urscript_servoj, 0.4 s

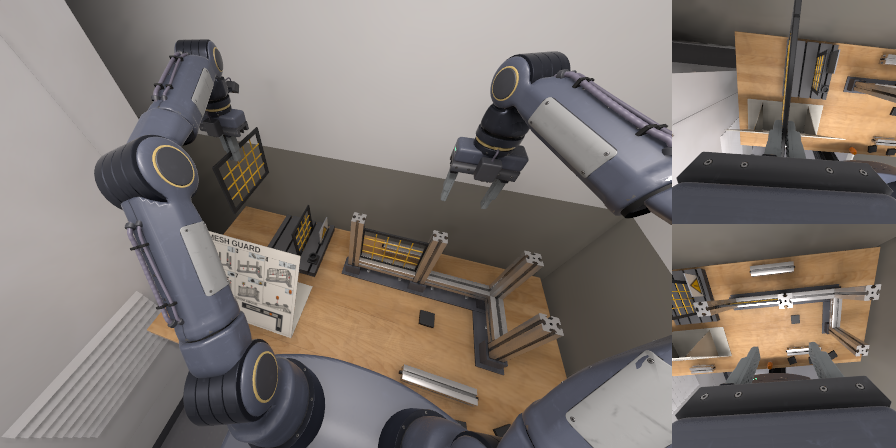R joints -9 29 26 64 -30 99 31, 492 -119 492, 0 0 -100, 0 -100 0, 70. L joints 20 32 5 40 -22 102 -21, 514 468 465, -1 0 -100, 1 -100 0, 6. Torso joints 578. Base. Camera 48 25 839, 63 20 -75, 31 -95 0
servoj([-0.1601, 0.5131, 0.4471, 1.1199, -0.5160, 1.7342, 0.5416]) # right
rq_move(93) # right
servoj([0.3430, 0.5548, 0.0853, 0.7036, -0.3895, 1.7742, -0.3639]) # left
rq_move(242) # left
set_torso([0.578])
set_base([0.000, 0.000, 0.0000])

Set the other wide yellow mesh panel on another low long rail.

servoj([-0.1511, 0.5083, 0.4468, 1.1251, -0.5129, 1.7300, 0.5343]) # right
servoj([0.3349, 0.5514, 0.0852, 0.7081, -0.3923, 1.7738, -0.3562]) # left
rq_move(254) # left
set_base([0.005, -0.030, 0.0001])
